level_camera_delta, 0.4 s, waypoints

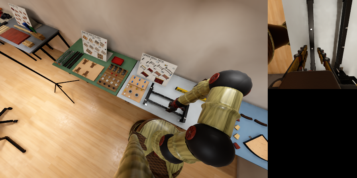R 382 988 196, 1 100 1, 44 -1 90, 40. Base. Camera 1056, 0 92 40, 100 0 0

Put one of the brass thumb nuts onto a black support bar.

R455451532500474500497 B500500500
